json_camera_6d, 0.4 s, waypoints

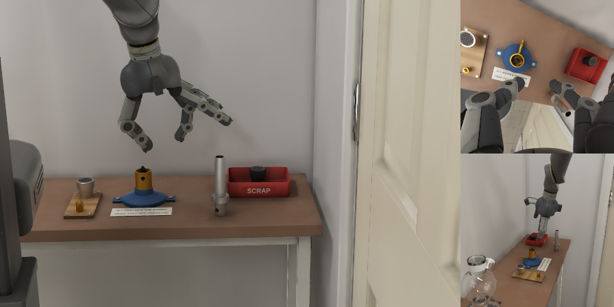R -133 -35 1499, 14 84 52, 93 -29 22, 45, tips 0 -35 176, 30 125 157, 0 33 178, -30 124 157. Camera 570, -1 -95 -31
{"arm": {"position": [-0.133, -0.035, 1.499], "rotation": [-0.331, -0.460, 0.824, 0.934, -0.285, 0.216], "gripper": 0.045, "thumb": [0.000, -0.035, 0.176], "index": [0.030, 0.125, 0.157], "middle": [0.000, 0.033, 0.178], "ring": [-0.030, 0.124, 0.157]}}

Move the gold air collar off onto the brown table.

{"arm": {"position": [-0.174, 0.005, 1.534], "rotation": [0.291, -0.581, 0.760, 0.947, 0.060, -0.317], "gripper": 0.045, "thumb": [0.000, -0.035, 0.176], "index": [0.030, 0.125, 0.156], "middle": [0.000, 0.033, 0.178], "ring": [-0.030, 0.124, 0.158]}}
